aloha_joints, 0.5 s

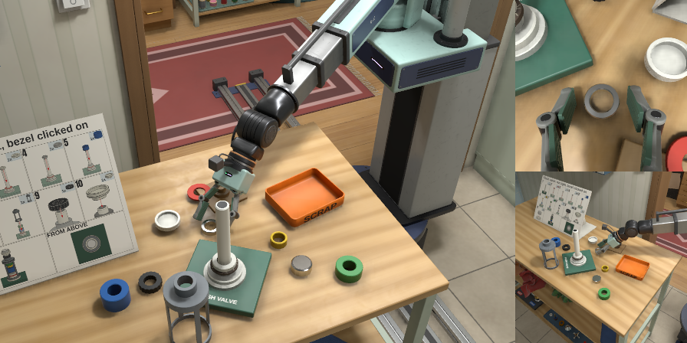R joints -31 77 83 82 0 -29 0, 721 395 22, 64 38 -67, 51 -86 0, 59. Torso joints 625. Camera 1029 1316 1021, -31 -68 -66, -91 41 1
[-0.533, 1.344, 0.083, 0.082, -0.006, -0.505, 0.007, 0.61, 0.625]

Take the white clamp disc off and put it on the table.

[-0.615, 1.417, 0.090, 0.090, 0.001, -0.578, -0.001, 0.72, 0.625]
